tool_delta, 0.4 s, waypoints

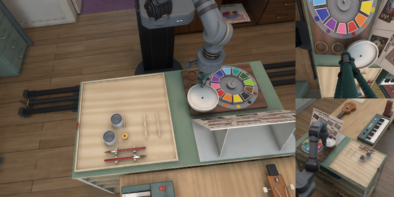R 195 774 514, 0 100 0, 81 0 -58, 6. Base. Camera 880, -6 87 50, 100 7 0

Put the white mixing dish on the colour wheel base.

R606534504501500440494
